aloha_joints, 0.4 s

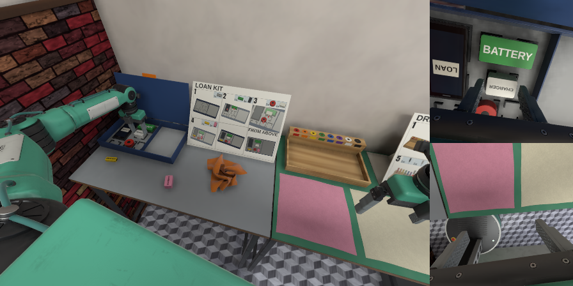R joints 88 63 -85 128 -89 92 -129, 452 -273 233, 1 0 -100, 22 -98 0, 110. L joints 55 66 -63 64 80 -79 3, 587 649 45, 0 0 -100, 12 -99 0, 57. Torso joints 668. Base. Head 24 46. Camera 129 34 659, 63 28 -73, 40 -92 0
[0.958, 1.144, -1.106, 1.122, 1.399, -1.376, 0.057, 0.52, 1.535, 1.107, -1.485, 2.226, -1.561, 1.614, -2.243, 1.00, 0.668, 0.000, 0.000, 0.000, 0.413, 0.810]

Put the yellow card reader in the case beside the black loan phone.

[0.988, 1.194, -1.071, 1.194, 1.402, -1.450, 0.286, 0.52, 1.535, 1.107, -1.485, 2.226, -1.561, 1.614, -2.243, 1.00, 0.668, 0.000, 0.000, 0.000, 0.413, 0.810]
